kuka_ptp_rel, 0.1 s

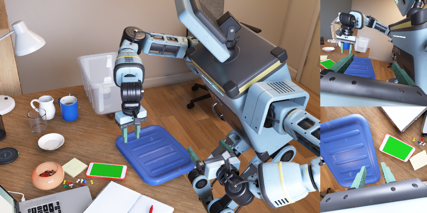R joints 135 14 -106 93 -77 77 -24, 500 -20 879, 0 0 -100, 99 17 0, 42. L joints 34 103 -33 129 13 59 -128, 318 237 978, -1 -100 1, -100 1 0, 110. Torso joints 348. Camera 853 1032 1756, -34 -76 -55, -92 38 4

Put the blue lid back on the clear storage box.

R: PTP_REL {A1 -0.30, A2 -0.07, A3 0.05, A4 -0.04, A5 -0.22, A6 -0.01, A7 0.09}
L: PTP_REL {A1 -0.17, A2 -0.20, A3 0.00, A4 -0.10, A5 -0.19, A6 -0.03, A7 0.02}
SET_torso({t1 1.2})
